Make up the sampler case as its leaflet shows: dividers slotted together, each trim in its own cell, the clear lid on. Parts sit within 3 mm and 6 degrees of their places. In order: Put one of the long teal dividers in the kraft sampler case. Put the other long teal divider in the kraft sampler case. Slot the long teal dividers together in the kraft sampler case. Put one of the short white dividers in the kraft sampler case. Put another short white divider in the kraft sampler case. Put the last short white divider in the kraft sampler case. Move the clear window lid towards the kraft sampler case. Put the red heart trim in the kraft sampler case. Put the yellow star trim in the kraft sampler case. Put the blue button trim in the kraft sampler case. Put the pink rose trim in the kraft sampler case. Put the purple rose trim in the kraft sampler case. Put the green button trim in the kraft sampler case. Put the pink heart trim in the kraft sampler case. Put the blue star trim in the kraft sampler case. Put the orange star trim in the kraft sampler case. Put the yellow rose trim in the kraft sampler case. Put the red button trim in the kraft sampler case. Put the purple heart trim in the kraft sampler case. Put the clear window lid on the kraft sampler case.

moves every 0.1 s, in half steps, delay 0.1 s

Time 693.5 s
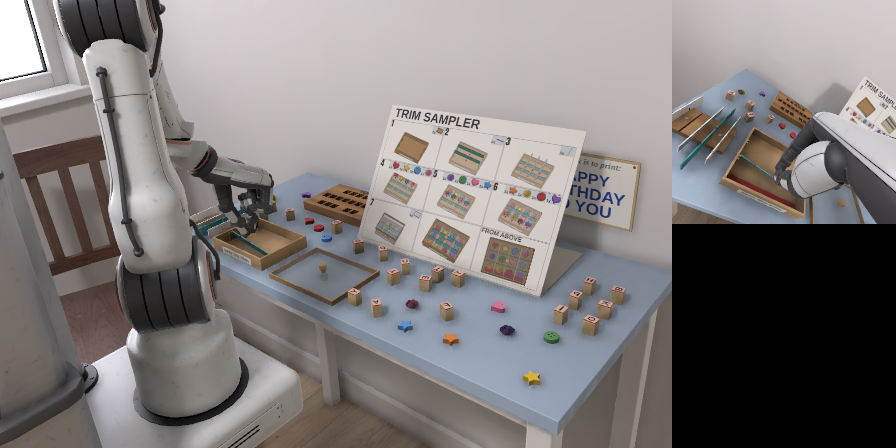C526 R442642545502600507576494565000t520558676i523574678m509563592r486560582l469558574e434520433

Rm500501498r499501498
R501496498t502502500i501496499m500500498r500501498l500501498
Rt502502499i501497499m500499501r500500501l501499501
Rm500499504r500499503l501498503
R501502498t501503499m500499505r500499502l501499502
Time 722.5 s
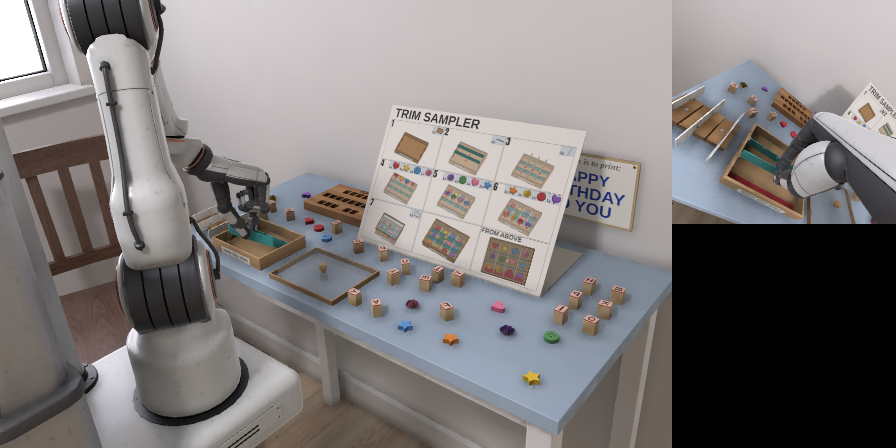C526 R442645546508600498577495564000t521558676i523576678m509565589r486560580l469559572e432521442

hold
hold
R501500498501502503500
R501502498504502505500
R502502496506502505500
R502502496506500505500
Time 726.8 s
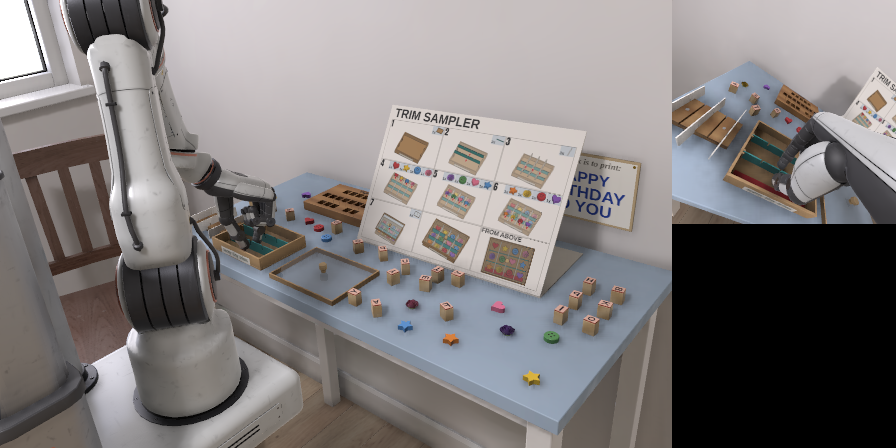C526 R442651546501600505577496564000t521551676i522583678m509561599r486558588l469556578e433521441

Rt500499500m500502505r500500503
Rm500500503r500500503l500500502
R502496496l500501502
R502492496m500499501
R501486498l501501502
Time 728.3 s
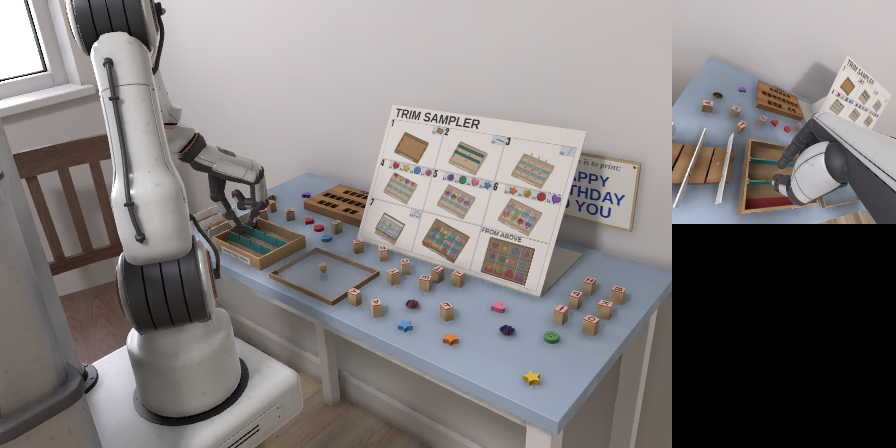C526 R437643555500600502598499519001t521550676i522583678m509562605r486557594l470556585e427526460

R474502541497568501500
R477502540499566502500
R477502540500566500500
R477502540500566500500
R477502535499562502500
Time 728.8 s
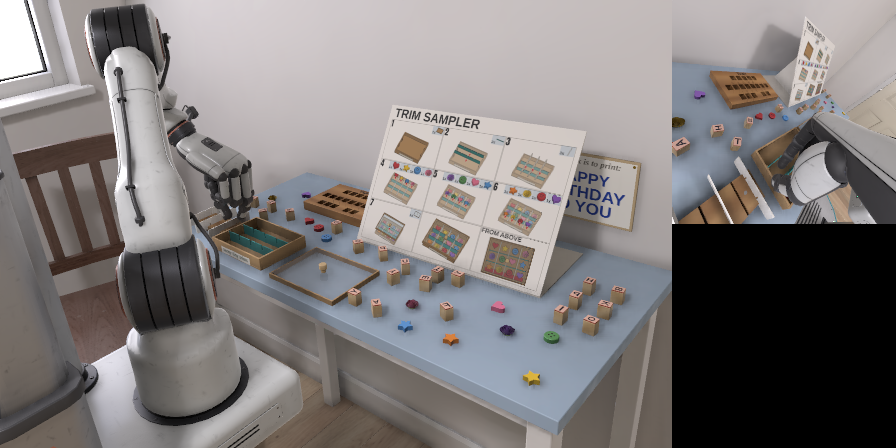C526 R430643566501600500590499457001t521550676i522583678m509562605r486557594l470556585e421542486

R483502529499552502500
R489504521502540501500
R493508514502528501500
R496506507501516503500
hold
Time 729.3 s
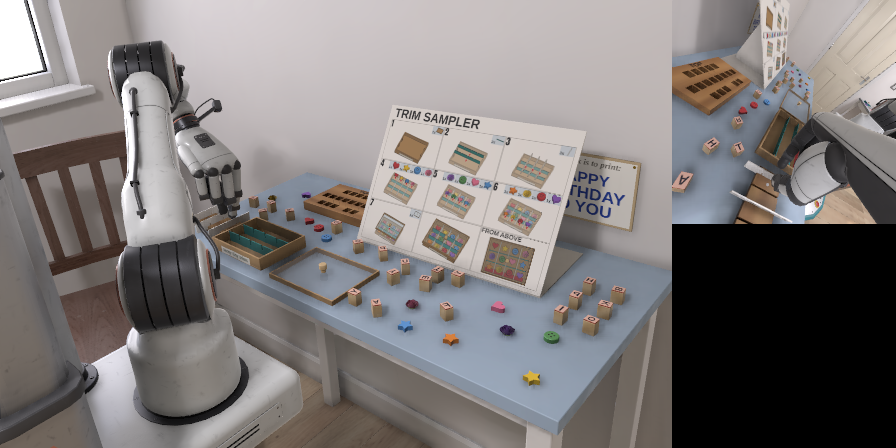C526 R425644573500600500566500425001t521550676i522583678m509562605r486557594l470556585e421554497

hold
hold
hold
R535502464501498498500
R562506433
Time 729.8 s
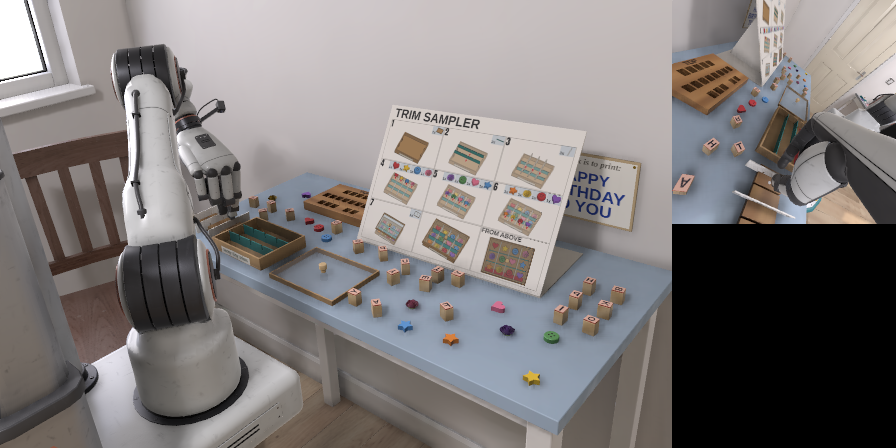C526 R428645570500600500566500425002t521550676i522583678m509562605r486557594l470556585e422551495

R547510448500498500500
R515514481
R499516497
R499514497
R502512496
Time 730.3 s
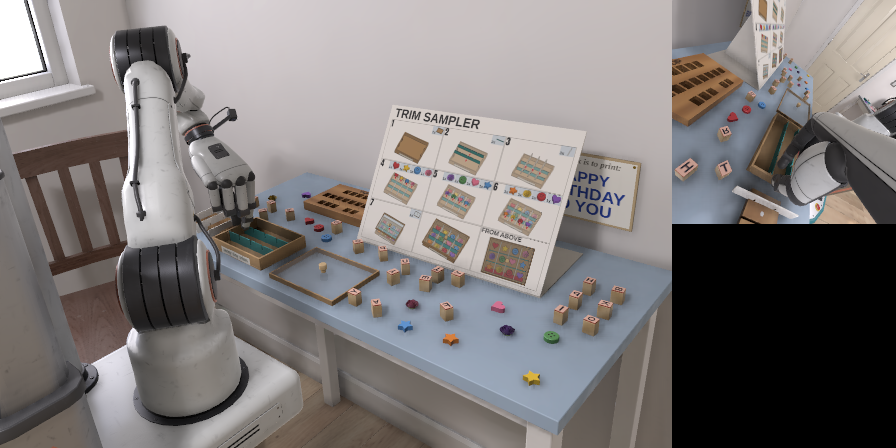C526 R434648564500600500567500425001t521550676i522583678m509562605r486557594l470556585e424546491

R502512496
Rt501500501
hold
hold
hold
Ri500497500
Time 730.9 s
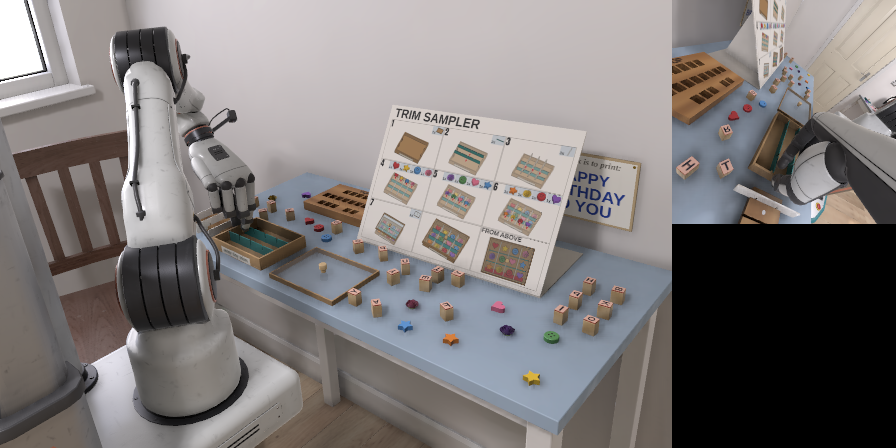C526 R434649564500600500567500425003t521548677i522583678m509562605r486557594l470556585e424546491

Ri501494500
hold
Ri501494500
Rt500505499i500497499
Rt500510498i501493498m500500497r500500497l500500497
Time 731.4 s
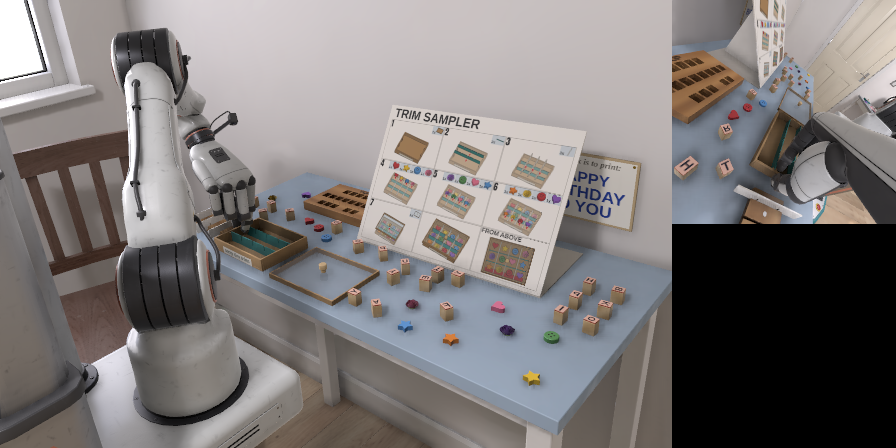C526 R434650564500600500566500425000t522549677i523576679m509562605r486557594l470556585e424547492

Rt500512497i501492497m500499495r500500496
Rt500507498i501495498r500500496l501500496
R501494498i501494498m500500495r500500496l501501496
R501490498m500500495r500500496
R501482498i501493498m500500496r500500496l500501497
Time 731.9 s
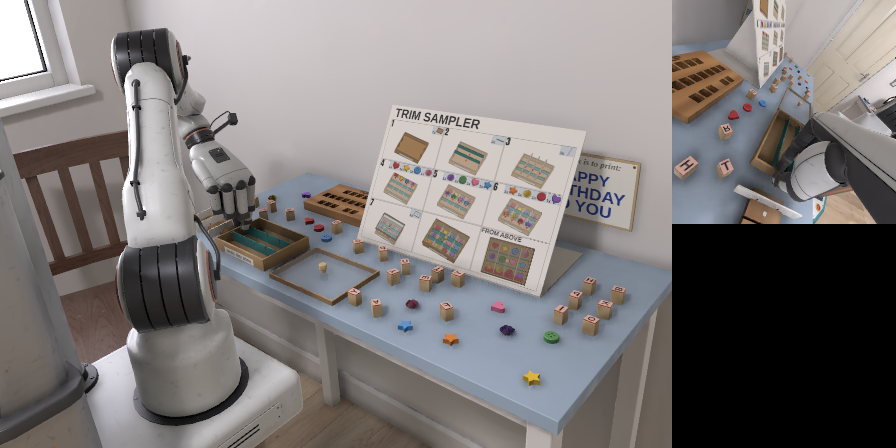C526 R434649564500600500566500425000t522554676i523576678m509561597r486557588l470557579e424546492

R499474497m500500496r500501496l500501497
R499466497m500501496r499501496l500501497
R502464496t499506498l500501497
R512470486t500507498i502492497m500501497r499501497l500501497
R524482472t500508498i502491497m500501497
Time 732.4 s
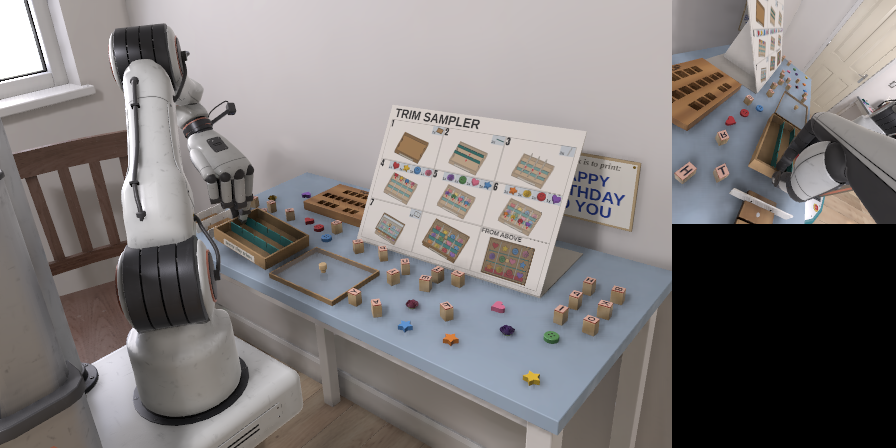C526 R435642564500600500567500425000t522554676i523575678m509562592r486558583l469558575e425543488

R541492456498500499500t500509497i502490496m500501497r500502498
R554496440495502497500
R569496423492502498500m500501499r500502499l500501499
R578496415490502497500i501491497r500502499
R571494420488502496500
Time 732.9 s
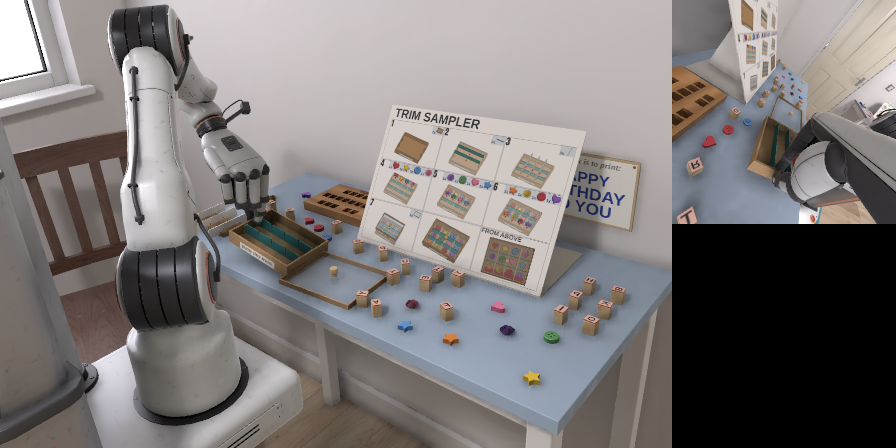C526 R449641548501600497566497425000t522554676i524575678m509564589r486560580l469560573e432534477

R557494435488500494500
R539502455488500494500
R524510472488500496500
R512508486
R503502495496500498500t501507499i501491497
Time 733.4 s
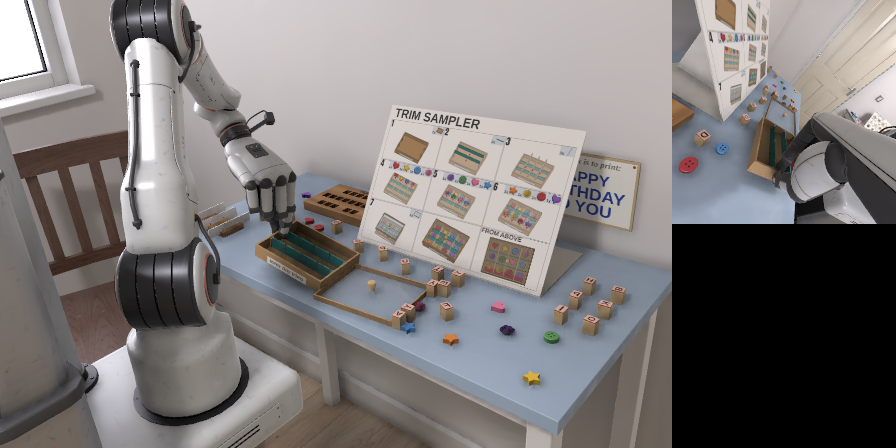C526 R461642535503599488566489425000t521554676i524575678m509564589r486561580l469560572e434532474

Rt501503499i501494498m500500501
Ri501495498m500499503r500499502l501499502
Rt501504499i501493498
R496500503498502499500t501506499
R490502511t501507498i501492497m500500499r499500499l501500500
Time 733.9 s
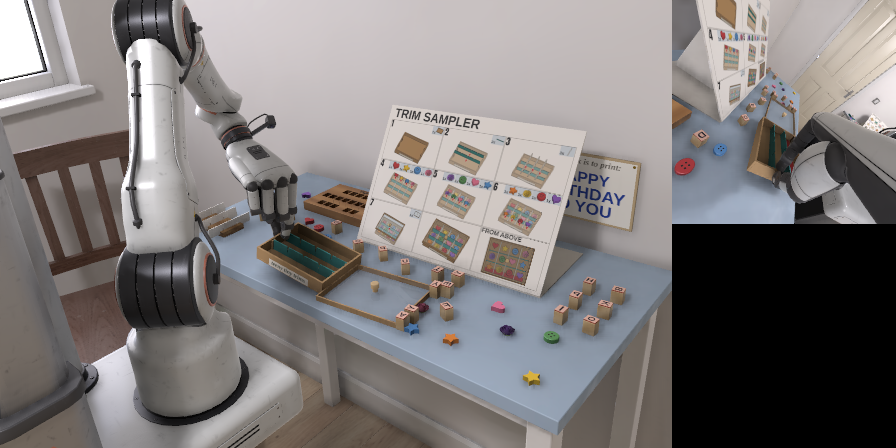C526 R461642535504599487565487425000t521553676i523575678m509563592r486560582l469559574e434533475

R480504521500502500500t501508498i501491497r499501498l500500499
R468506531500504500500t501509497i502490496m500501498
R458510541500506500500
R454512548502506501500l501500499
R451514551502506501500m500500499
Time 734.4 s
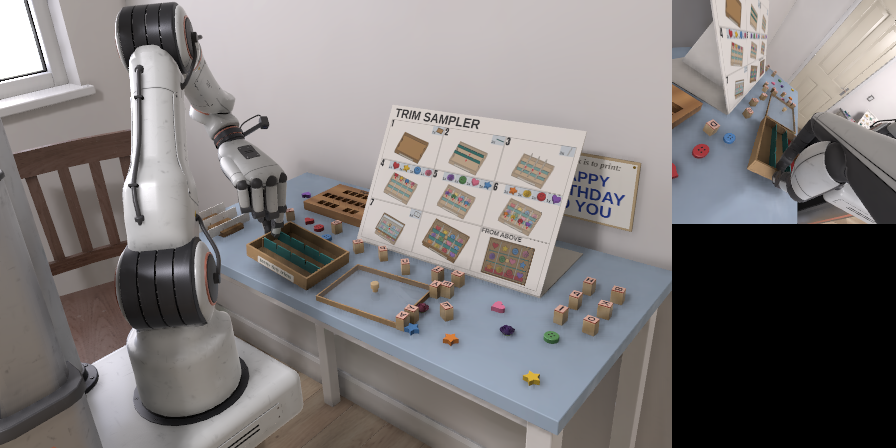C526 R453644543504599486562486423000t522554676i524575678m509564590r485561580l468559573e431540485

R447514554502506501500
R450514553502506501500
R454512550502506501500
R459512544502506501500
R465510536
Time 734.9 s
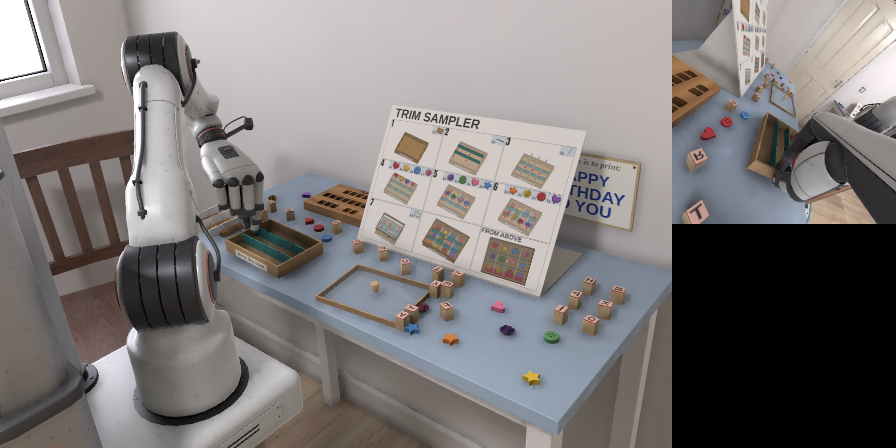C526 R439648558504599485557486419000t522554676i524575678m509564589r485561580l469559572e426552497

R475504526504502502500
R485500515
R495502506501502503500
R498502499t501507498i501493497r500501499
R501502498502500501500t501504499i500495498m500500501
